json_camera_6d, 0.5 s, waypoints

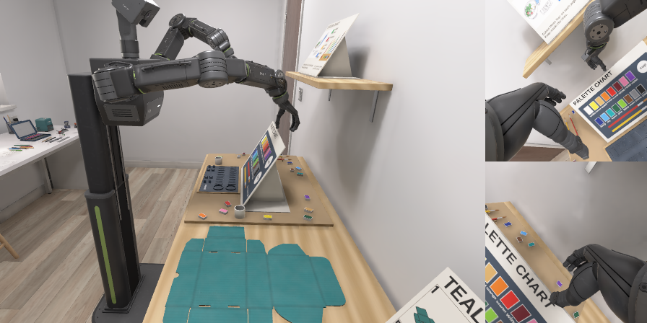R 175 -143 1126, -19 92 35, 96 10 26, 49, tips 13 9 105, 18 70 105, 3 71 105, -10 69 102, -23 71 92. L -17 -354 1213, -3 93 36, -100 -3 0, 81, tips 13 10 103, 18 -89 104, 3 -90 105, -11 -90 102, -24 -88 86. Base. Camera 563, 3 -93 -36
{"right": {"position": [0.175, -0.143, 1.126], "rotation": [-0.199, -0.385, 0.901, 0.961, 0.103, 0.256], "gripper": 0.049, "thumb": [0.013, 0.009, 0.105], "index": [0.018, 0.070, 0.105], "middle": [0.003, 0.071, 0.105], "ring": [-0.010, 0.069, 0.102], "little": [-0.023, 0.071, 0.092]}, "left": {"position": [-0.017, -0.354, 1.213], "rotation": [-0.006, 0.357, -0.934, -1.000, -0.029, -0.004], "gripper": 0.081, "thumb": [0.013, 0.010, 0.103], "index": [0.018, -0.089, 0.104], "middle": [0.003, -0.090, 0.105], "ring": [-0.011, -0.090, 0.102], "little": [-0.024, -0.088, 0.086]}, "base": [0.000, 0.000, 0.000]}

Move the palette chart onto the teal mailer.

{"right": {"position": [0.165, -0.127, 1.132], "rotation": [-0.198, -0.385, 0.901, 0.962, 0.101, 0.255], "gripper": 0.036, "thumb": [0.013, 0.016, 0.104], "index": [0.018, 0.063, 0.105], "middle": [0.003, 0.064, 0.105], "ring": [-0.010, 0.063, 0.102], "little": [-0.023, 0.066, 0.092]}, "left": {"position": [-0.016, -0.354, 1.213], "rotation": [-0.006, 0.357, -0.934, -1.000, -0.030, -0.005], "gripper": 0.081, "thumb": [0.013, 0.010, 0.103], "index": [0.018, -0.089, 0.104], "middle": [0.003, -0.090, 0.105], "ring": [-0.011, -0.090, 0.102], "little": [-0.024, -0.088, 0.086]}, "base": [0.000, 0.000, 0.000]}
